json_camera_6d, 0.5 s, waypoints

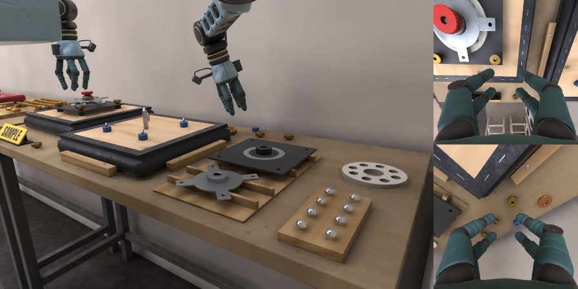R 54 -110 906, 34 88 33, -18 -28 94, 32, tips 19 -24 131, 19 24 131, -19 24 131, -19 -24 131. L -448 -188 982, 3 96 29, 80 15 -58, 36, tips 18 26 131, 19 -26 131, -19 -26 131, -19 26 131. Base. Camera 255, -3 -95 -30
{"right": {"position": [0.054, -0.110, 0.906], "rotation": [-0.924, 0.377, -0.068, -0.185, -0.282, 0.942], "gripper": 0.032, "thumb": [0.019, -0.024, 0.131], "index": [0.019, 0.024, 0.131], "middle": [-0.019, 0.024, 0.131], "ring": [-0.019, -0.024, 0.131]}, "left": {"position": [-0.448, -0.188, 0.982], "rotation": [0.599, -0.249, 0.761, 0.800, 0.152, -0.581], "gripper": 0.036, "thumb": [0.018, 0.026, 0.131], "index": [0.019, -0.026, 0.131], "middle": [-0.019, -0.026, 0.131], "ring": [-0.019, 0.026, 0.131]}, "base": [0.000, 0.000, 0.000]}

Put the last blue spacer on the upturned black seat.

{"right": {"position": [0.121, -0.090, 0.962], "rotation": [-0.535, 0.638, -0.553, -0.793, -0.153, 0.590], "gripper": 0.033, "thumb": [0.019, -0.024, 0.131], "index": [0.019, 0.024, 0.131], "middle": [-0.019, 0.024, 0.131], "ring": [-0.019, -0.024, 0.130]}, "left": {"position": [-0.452, -0.182, 0.990], "rotation": [0.599, -0.250, 0.760, 0.800, 0.158, -0.579], "gripper": 0.036, "thumb": [0.018, 0.026, 0.131], "index": [0.019, -0.026, 0.131], "middle": [-0.019, -0.026, 0.131], "ring": [-0.019, 0.025, 0.131]}, "base": [0.000, 0.000, 0.000]}
